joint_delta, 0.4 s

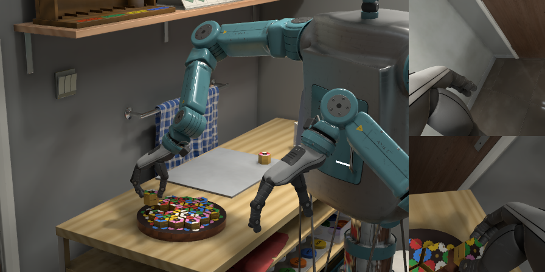R joints 85 71 -124 115 21 -61 114, 412 -406 84, -1 0 -100, 82 -58 -1, 32, tips 15 23 124, 21 70 125, 4 70 125. L joints 32 39 -26 139 30 -106 47, 412 216 258, 0 0 -100, -100 0 0, 96, tips 15 12 123, 21 -106 124, 4 -106 125. Torso joints 349. Base. Camera 1069 1172 767, -44 -85 -29, -89 46 0

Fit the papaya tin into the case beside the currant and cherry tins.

R441457504439464528547485t501516496i500489497m500494498
